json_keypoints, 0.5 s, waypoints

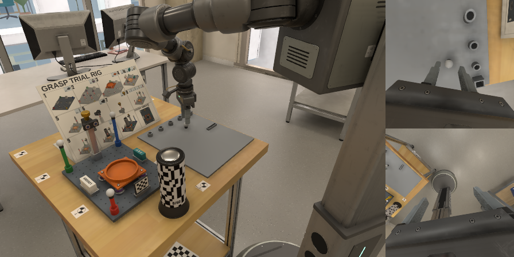R 330 -202 489, 0 0 -100, 0 -100 0, 110. L 494 310 55, 0 0 -100, 100 -2 0, 44. Base. Camera -428 604 601, 80 -28 -53, -34 -94 -1
{"right": {"points": [329.6, -202.2, 609.0, 329.8, -136.9, 489.2, 329.8, -266.9, 488.8]}, "left": {"points": [493.6, 309.7, 175.5, 525.4, 308.9, 55.4, 461.7, 310.2, 55.5]}, "base": [0.0, 0.0, 0.000]}

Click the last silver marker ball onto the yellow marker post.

{"right": {"points": [329.3, -201.8, 609.1, 329.8, -136.5, 489.2, 329.8, -266.5, 488.9]}, "left": {"points": [492.7, 310.1, 147.3, 524.5, 309.2, 27.3, 460.8, 310.5, 27.3]}, "base": [0.0, 0.1, 0.000]}
